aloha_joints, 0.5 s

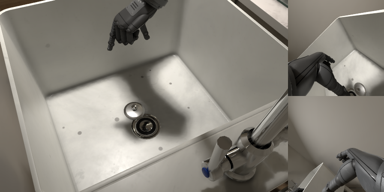R joints 8 32 -2 137 78 -48 69, 417 -82 333, -7 100 1, 100 7 0, 81, tips 13 -10 103, 18 89 104, 3 90 105, -11 90 102, -24 88 86. L joints 144 1 113 128 90 61 54, 341 454 261, 0 0 -100, -100 0 0, 61, tips 13 11 103, 13 -89 104, 5 -37 63, -8 -34 56, -18 -33 50. Torso joints 475. Camera 535 886 665, -30 -53 -80, -89 45 4
[2.518, 0.020, 1.977, 2.239, 1.575, 1.065, 0.943, 0.75, 0.013, 0.011, 0.103, 0.013, -0.089, 0.104, 0.005, -0.037, 0.063, -0.008, -0.034, 0.056, -0.018, -0.033, 0.050, 0.141, 0.554, -0.030, 2.388, 1.370, -0.843, 1.200, 1.00, 0.013, -0.010, 0.103, 0.018, 0.089, 0.104, 0.003, 0.090, 0.105, -0.011, 0.090, 0.102, -0.024, 0.088, 0.086, 0.475]

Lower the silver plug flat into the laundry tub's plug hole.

[2.513, 0.038, 1.990, 2.250, 1.607, 1.062, 0.857, 0.69, 0.013, 0.006, 0.104, 0.013, -0.084, 0.105, 0.005, -0.037, 0.063, -0.009, -0.034, 0.055, -0.017, -0.032, 0.050, 0.139, 0.552, -0.030, 2.388, 1.369, -0.843, 1.198, 1.00, 0.013, -0.010, 0.103, 0.018, 0.089, 0.104, 0.003, 0.090, 0.105, -0.011, 0.090, 0.102, -0.024, 0.088, 0.086, 0.481]
